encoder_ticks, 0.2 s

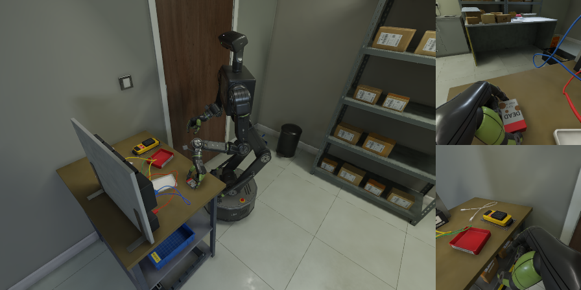R joints 10 4 -72 125 -37 -93 109, 322 95 121, 38 59 -71, 85 -53 0, 19, tips 15 23 124, 15 71 125, 6 43 74, -10 41 66, -21 39 59. L joints -8 9 9 113 -39 -97 125, 338 460 16, 46 36 -81, 61 -79 0, 40, tips 15 -10 124, 15 -86 126, 7 -44 74, -10 -40 66, -22 -39 59. Torso joints 458. Base. Camera 336 1299 909, -13 -79 -60, -99 14 3
2163,2098,1228,3473,1627,986,3292,19,15,23,124,15,71,125,6,43,74,-10,41,66,-21,39,59,1957,2152,2148,3334,1600,948,3466,40,15,-10,124,15,-86,126,7,-44,74,-10,-40,66,-22,-39,59,458,0,0,2048

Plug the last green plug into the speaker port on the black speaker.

2163,2098,1228,3473,1627,986,3292,18,15,23,124,15,71,125,6,43,74,-10,41,66,-21,39,59,1957,2152,2148,3334,1599,948,3466,23,15,-18,124,15,-80,126,7,-44,72,-10,-40,64,-21,-39,59,458,0,0,2048
